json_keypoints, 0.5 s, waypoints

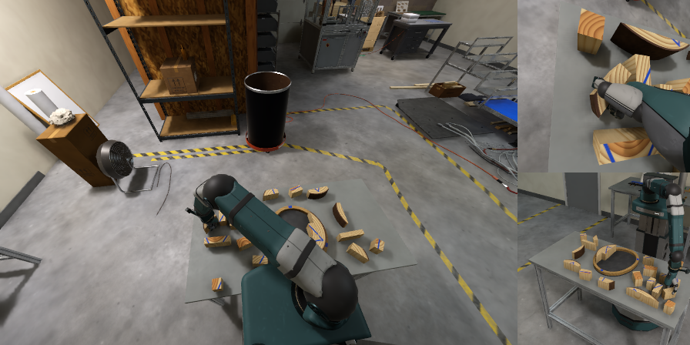R 423 396 40, -46 38 -80, 61 -51 -60, 0, tips 66 82 80, 23 52 76, 5 52 80. Base. Camera 18 164 976, 65 -8 -76, -12 -99 0
{"arm": {"points": [478.9, 349.6, 136.2, 417.1, 400.7, 46.4, 429.3, 390.5, 34.4], "thumb": [66.1, 81.9, 80.5], "index": [22.6, 51.5, 76.5], "middle": [5.0, 52.4, 79.7]}, "base": [0.0, 0.0, 0.000]}

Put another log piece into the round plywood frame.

{"arm": {"points": [478.2, 344.2, 207.6, 417.1, 396.1, 117.7, 429.3, 385.8, 105.7], "thumb": [55.8, 86.6, 78.1], "index": [22.4, 52.2, 76.2], "middle": [5.0, 52.1, 80.0]}}
